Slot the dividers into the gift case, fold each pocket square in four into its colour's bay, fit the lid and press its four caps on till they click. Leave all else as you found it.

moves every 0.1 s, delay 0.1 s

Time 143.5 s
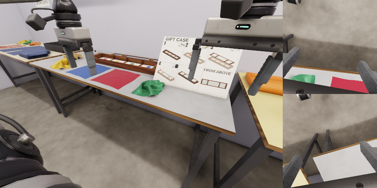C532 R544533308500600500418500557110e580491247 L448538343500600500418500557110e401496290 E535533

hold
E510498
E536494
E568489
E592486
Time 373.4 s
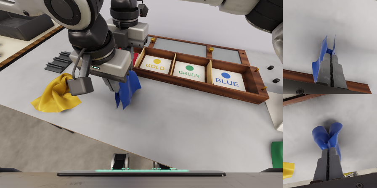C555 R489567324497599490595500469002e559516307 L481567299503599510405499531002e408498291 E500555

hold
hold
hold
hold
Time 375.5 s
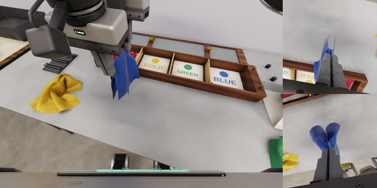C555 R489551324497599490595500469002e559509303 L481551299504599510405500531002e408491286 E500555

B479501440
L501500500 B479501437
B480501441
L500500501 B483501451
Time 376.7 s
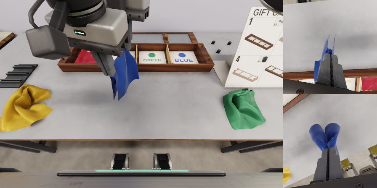C555 R489551324497599490595500469002e558509306 L481551299504599510405500531002e407491285 E500555

R516501504500506500500 L511501506500506500500
R532502508500512500500 L522502513500512500500
R539502511499514500500 L527503516500514501500
R537502510499514500500 L526503515500513500500
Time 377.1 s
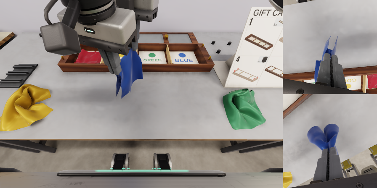C555 R498552326496599491591500459002e568510305 L487552302504599509409500542002e414492291 E500555

R536503509500513500500e531500493 L525502515500513499500
R536503509500513500500 L526502516501514499500
R536502509500514500500 L527502516501514500500
R536502509500514499500 L526503516500514500500
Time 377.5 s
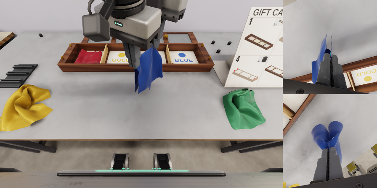C555 R514553330493599492581500441002e582511301 L498553309506599508420500560002e425495297 E500555

R536502508500513499500 L526503517500514500500e525505509
R535503508500513500500 L526502517501513500500
R534503507500513500500 L526503516501513500500
R532504507500513500500e520500488 L525504515500513500500
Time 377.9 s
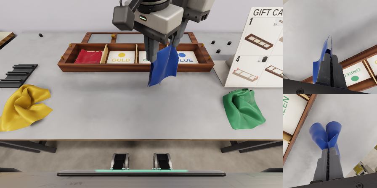C555 R529554334492599493567500425002e593513297 L510554317507599507434500575002e436498301 E500555

R527506506500512500500e517500489 L521506513500511499500
R521507504500510500500e514503491 L516508511500509499500
R513511501500507500500e511508494 L510512507500507500500
R507515499500505499500e507509497 L504515503501505500500
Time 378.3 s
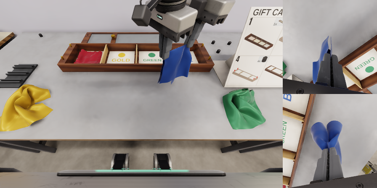C555 R540557336491599495553500415002e600515293 L518557322509599505447500585002e444502303 E500555

R499519497e503506499 L498518499501503500500
R493520495500501500500 L493520496
R490520494 L489520494
R488520493 L487520493
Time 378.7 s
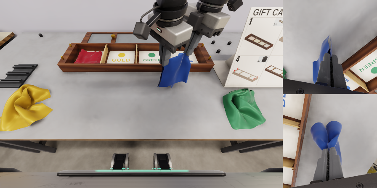C555 R539565334491600495550500414002e600518293 L517565321509599506450499587002e441505304 E500555

R485519492 L485519492
R484518491 L484518491
R482516490 L482516490499500500500e483503499
R481515489 L482515489e482502498
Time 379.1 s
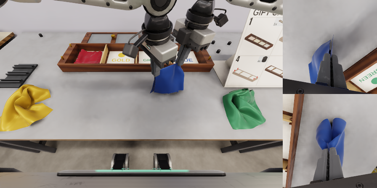C555 R533573331491599495550500414002e598521295 L510573317509599506450500586002e433508304 E500555

R481515489 L481515489e483504498
R481516489 L481515489e481503497
R481515489 L480515489
R480514489 L480515489
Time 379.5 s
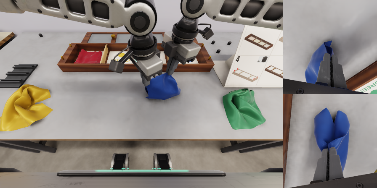C555 R524580326492600495550500414002e593523298 L502580313509599505450500586002e426510303 E500555

R480515489 L480515489
R480515489 L481515489
R481514488500500501500 L481514489
R481513489 L481513489
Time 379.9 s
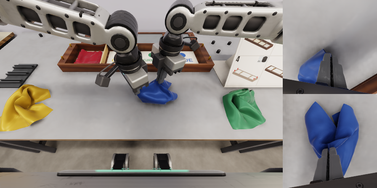C555 R516587321491599495550500414002e588527301 L493587308509599505450500586002e418512301 E500555

R480512489e485502507 L480512489
R480511489 L480511489
R481509489 L480510488
R481510488 L481510488
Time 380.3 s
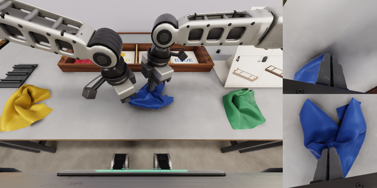C555 R507592316491599495550500414002e581528304 L484592303509599505450500586002e410515298 E500555

R480510489 L481509489
R480509489 L480509489e483502490
R481508489 L480509489
R481509489 L481509489
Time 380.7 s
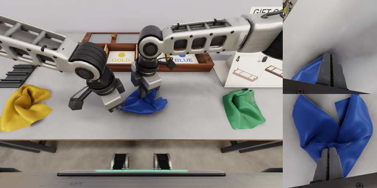C555 R498596311491599495550500414002e573531306 L476596298509599505450500586002e402517293 E500555

R480509489 L481509489
R481508490 L482508490
R489505493 L489505493
L496502497
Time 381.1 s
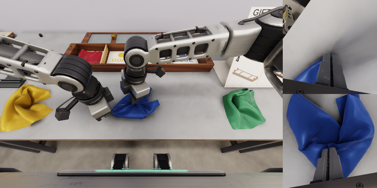C555 R490600306491599495550500414002e566533308 L468600293509599505450500586002e395519289 E500555

hold
hold
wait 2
L500500501
hold
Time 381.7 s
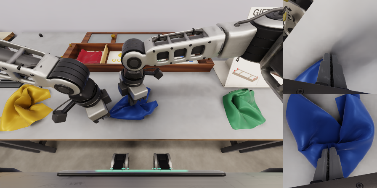C555 R490600306491599495550500414002e566533308 L468600293509599505450500586002e395519288 E500555

hold
hold
E500496
E500490
E500486
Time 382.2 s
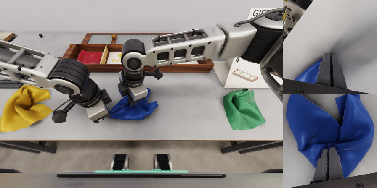C554 R490600306491599495550500414002e566534308 L468600293509599505450500586002e395519288 E500554

hold
hold
hold
hold
hold
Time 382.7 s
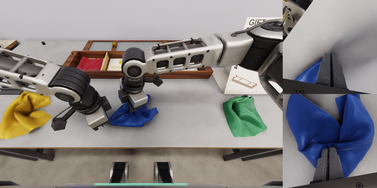C552 R490601305491599495550500414002e566534307 L467601292509599505450500586002e395520288 E500552

hold
hold
R500500500500500500528
hold
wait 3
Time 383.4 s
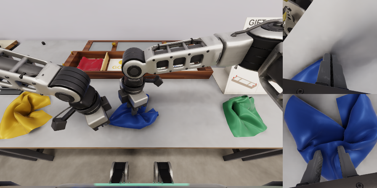C552 R490601305491599495550500414030e566534307 L467601292509599505450500586002e395520288 E500552

hold
R501496501500501499510
R506484503502503497500
R512473505503505495519
R517470505503506494500e505474498 L500499500
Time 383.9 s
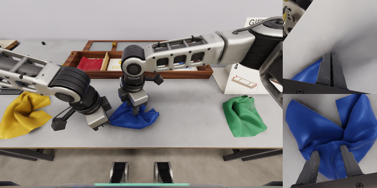C552 R492596306494600497548500412050e567530307 L468601292509599505450500586002e395520288 E500552

R519472505502506494510e509476497 Le500498500
R523476505501507496500
R526479505500508499510
R530483505500508500500
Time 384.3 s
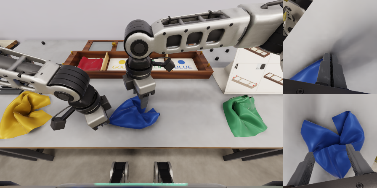C552 R501584308500600500538500408070e574522305 L468601292509599505450500586002e395520288 E500552

R532484506500509500510
R533486506500509500500
R534486506500508500510
R534486505500508499500
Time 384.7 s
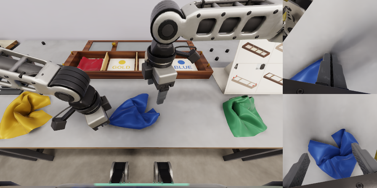C552 R515577311500600501526501403090e589519299 L467601292509599505450500586002e395520288 E500552

R529488504500507499500e525493485
R516493502500504500500
hold
hold
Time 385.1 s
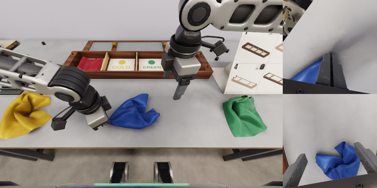C552 R525573312500600501518501402090e595518295 L467601292509599505450500586002e395520288 E500552

hold
hold
R497505499500492500493
R494510498500485500486
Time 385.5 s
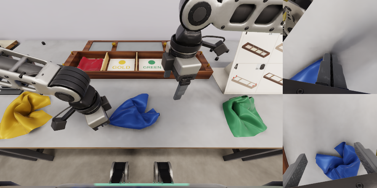C552 R525573312500600501519501402090e595518296 L467601292509599505450500586002e395520288 E500552

R493512497500482500500
R493512497500482500493
R493511497500482499500
R493511496500482499493
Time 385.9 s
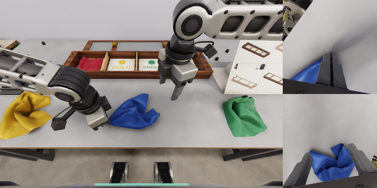C552 R522579311500600500545500411069e592521298 L467601292509599505450500586002e395520288 E500552

R493511497500482500500
R493512497500482500494
R493512497500482500500e493503504
R493511497500482500493
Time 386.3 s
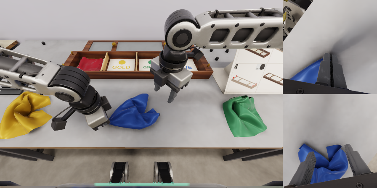C552 R519584310501600500568500427056e589524300 L467601292509599505450500586002e395520288 E500552

R493511497500482500500
R493511496500482500493
R493511497500482500500
R493511497500482500493
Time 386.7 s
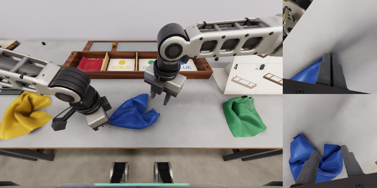C552 R516589308501600500586500448042e586527301 L467601292509599505450500586002e395520288 E500552

R493511497500483500500
R494511497500483500493
R493511497500482500500
R493511497500483500500
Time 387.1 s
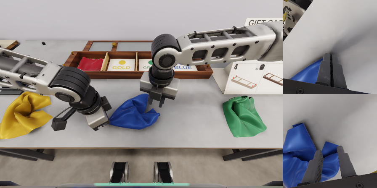C552 R513594307501600500596499473028e583530303 L467601292509599505450500586002e395520288 E500552

R496506498500490500500
R499502499
hold
hold
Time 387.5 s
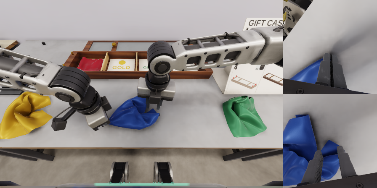C552 R511596306501600500599499486028e582531303 L467601292509599505450500586002e395520288 E500552

R500507499
R500513497
R500516496
R500515497500500501500e499505500
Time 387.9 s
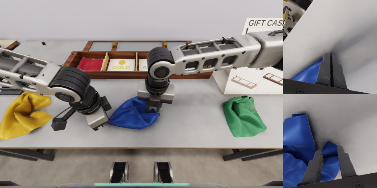C552 R511601305501600500599499485028e582533303 L467601292509599505450500586002e395520288 E500552

R500511498
R500507500
R500506500
R500505500
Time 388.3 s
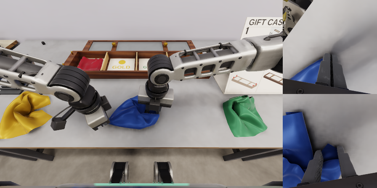C552 R511604305500600500599500485028e582534303 L467600292509599505450500586002e395519288 E500552

R500503500
hold
R500502500500500500494
hold
